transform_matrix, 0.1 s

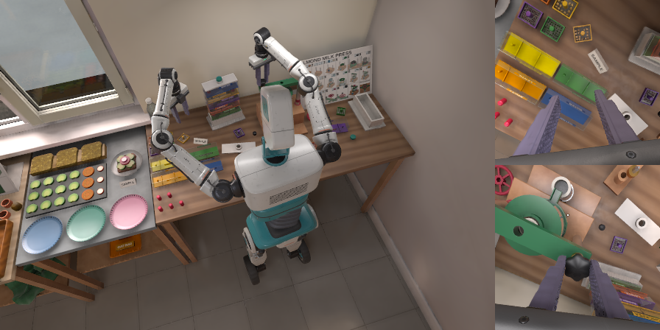R 580 -156 335, 0 0 -100, -21 98 0, 35. L 538 293 308, 0 0 -100, 56 -83 0, 53. Base. Camera -533 294 1391, 52 -15 -84, -36 -93 -5
right matrix: -0.978 -0.210 -0.001 0.580 -0.210 0.978 0.005 -0.156 0.000 0.005 -1.000 0.335; gripper: 0.035
left matrix: 0.827 0.562 0.002 0.538 0.562 -0.827 0.002 0.293 0.003 -0.001 -1.000 0.308; gripper: 0.053
base: 0.000 0.000 0.000

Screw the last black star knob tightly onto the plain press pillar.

right matrix: -0.978 -0.209 -0.001 0.580 -0.209 0.978 0.006 -0.156 0.000 0.006 -1.000 0.331; gripper: 0.029
